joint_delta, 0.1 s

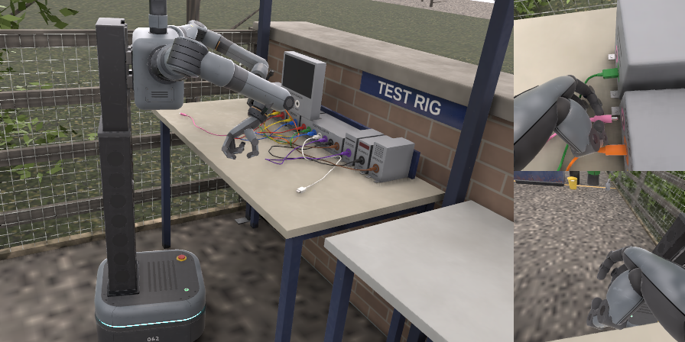R joints 84 110 -104 120 -86 102 45, 280 -436 990, 4 -47 -88, -97 19 -15, 18, tips 17 23 108, 26 71 109, 6 44 75, -13 40 67. L joints 62 79 -82 84 -106 69 -17, 571 422 871, 51 -11 -85, 55 -72 42, 0, tips 17 -33 108, 25 -54 109, 6 -45 64, -14 -43 56. Torso joints 676. Base. Camera -25 -1766 1568, 24 88 -41, 97 -23 7

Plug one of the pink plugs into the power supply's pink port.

R500500500500500500500501t500500500i500500500m500500500r500500500 L499493501488499495496500t502495498i500505497m500500500r500500500 B500500500
